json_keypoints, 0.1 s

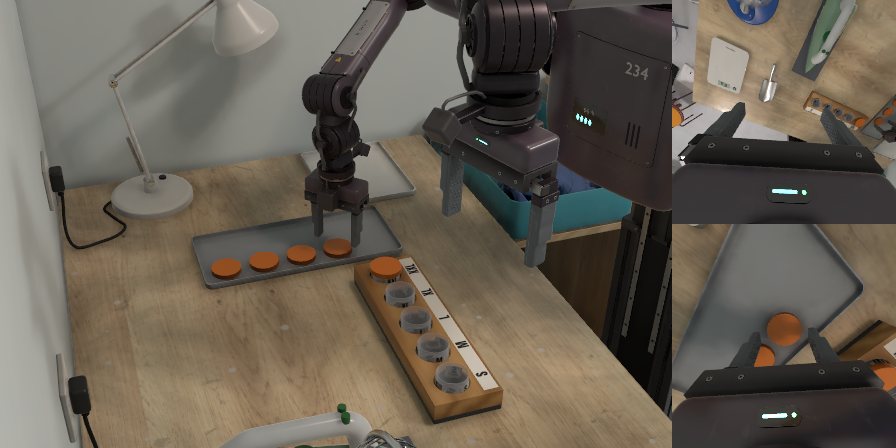R 305 -442 840, 0 0 -100, -43 91 0, 68. L 558 179 1269, 0 0 -100, 0 -100 0, 110. Base. Camera 1148 723 1774, -49 -68 -53, -81 59 -1
{"right": {"points": [304.9, -441.8, 960.5, 323.5, -482.3, 840.7, 286.0, -402.4, 840.3]}, "left": {"points": [557.5, 178.6, 1389.2, 557.8, 113.6, 1269.2, 557.8, 243.6, 1269.2]}, "base": [0.0, 0.0, 0.000]}

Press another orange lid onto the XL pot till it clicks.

{"right": {"points": [304.8, -441.3, 944.7, 323.3, -481.8, 824.9, 285.7, -401.9, 824.6]}, "left": {"points": [557.5, 178.6, 1389.1, 557.7, 113.6, 1269.1, 557.8, 243.6, 1269.0]}}
